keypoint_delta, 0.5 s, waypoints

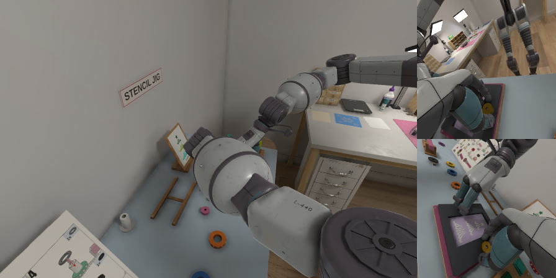R 147 578 641, 1 100 1, -93 2 -36, 32, tips 22 32 153, 33 84 155, 9 83 154. L 101 578 497, 0 100 -1, -95 0 -33, 32, tips 21 -32 153, 34 -84 155, 9 -83 154. Base. Camera 625, 0 57 82, 100 -1 0

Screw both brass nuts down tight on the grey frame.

R500500503480500526516499469t500499500i500501500m500499500 L499500498514500480487500522t500500500i500500500m500500500 B500500500
